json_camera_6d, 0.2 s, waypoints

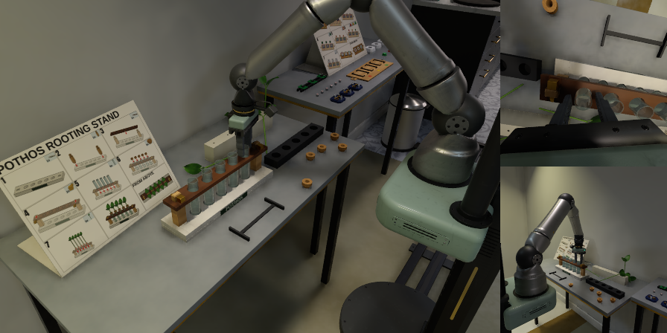R -17 -55 1161, 0 82 57, -39 52 -76, 42. Camera 1523, 0 -82 -57
{"arm": {"position": [-0.017, -0.055, 1.161], "rotation": [0.920, 0.221, -0.323, -0.391, 0.522, -0.758], "gripper": 0.042}}

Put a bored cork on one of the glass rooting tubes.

{"arm": {"position": [0.013, -0.095, 1.154], "rotation": [0.920, 0.221, -0.323, -0.391, 0.522, -0.758], "gripper": 0.054}}
